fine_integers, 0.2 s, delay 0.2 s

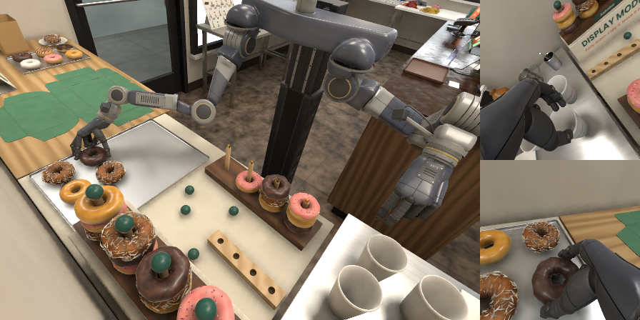R 654 -388 25, 31 39 -87, 79 -62 0, 88, tips 15 -5 124, 23 99 126, 6 97 125, -10 40 66, -21 39 59. L 375 485 258, 0 0 -100, -100 0 0, 39, tips 15 -20 125, 24 -74 125, 6 -74 125, -10 -40 66, -21 -39 59. Base. Camera 868 415 689, -60 -42 -68, -64 76 9
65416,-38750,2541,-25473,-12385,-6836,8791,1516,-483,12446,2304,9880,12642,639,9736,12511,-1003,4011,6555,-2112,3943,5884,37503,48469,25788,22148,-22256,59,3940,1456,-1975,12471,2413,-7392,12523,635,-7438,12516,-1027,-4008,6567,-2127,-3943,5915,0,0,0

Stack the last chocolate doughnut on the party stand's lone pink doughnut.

65332,-38627,4277,-25476,-12385,-6839,7101,1514,258,12620,2318,9957,12650,635,9308,12507,-1000,4006,6124,-2034,4051,5444,37505,48481,25781,22151,-22260,50,3949,1471,-1993,12471,2411,-7397,12521,633,-7444,12512,-1032,-4010,6566,-2172,-3944,5853,-4,2,-1
